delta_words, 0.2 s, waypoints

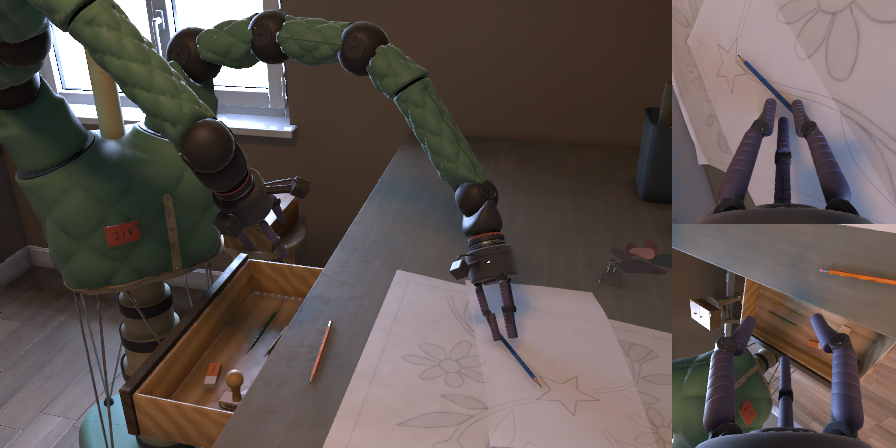R -125 504 983, 27 85 46, 54 26 -80, 70. L 275 665 920, 14 76 -64, -93 33 19, 23. Camera 812, -1 44 90, 100 3 0

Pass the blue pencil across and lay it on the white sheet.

R right 0 ccw 1 L left 4 up 71 away 20 tipaway 0 open 36
